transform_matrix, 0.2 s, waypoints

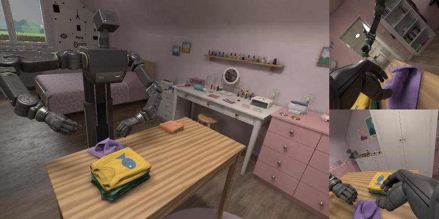R 490 -340 1002, 1 83 -56, 100 0 1, 24, tips 13 21 104, 17 57 105, 4 58 105, -11 58 102, -23 59 92. L 501 -123 885, -1 -45 -89, 18 88 -44, 25, tips 12 -21 104, 17 -58 105, 3 -58 105, -11 -58 102, -23 -60 91. Base. Camera 1243 -529 1387, -67 64 -37, 66 74 8
right matrix: -0.003 1.000 0.005 0.490 0.560 -0.003 0.828 -0.340 0.828 0.005 -0.560 1.002; gripper: 0.024; thumb: 0.013 0.021 0.104; index: 0.017 0.057 0.105; middle: 0.004 0.058 0.105; ring: -0.011 0.058 0.102; little: -0.023 0.059 0.092
left matrix: -0.984 0.176 -0.006 0.501 0.160 0.878 -0.451 -0.123 -0.074 -0.445 -0.893 0.885; gripper: 0.025; thumb: 0.012 -0.021 0.104; index: 0.017 -0.058 0.105; middle: 0.003 -0.058 0.105; ring: -0.011 -0.058 0.102; little: -0.023 -0.060 0.091
base: 0.000 0.000 0.000

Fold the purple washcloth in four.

right matrix: -0.002 1.000 0.005 0.490 0.560 -0.003 0.828 -0.341 0.829 0.005 -0.560 1.002; ring: -0.011 0.059 0.102
left matrix: -0.983 0.186 -0.005 0.517 0.180 0.943 -0.281 -0.108 -0.047 -0.277 -0.960 0.874; thumb: 0.012 -0.020 0.104
base: 0.000 0.001 0.000
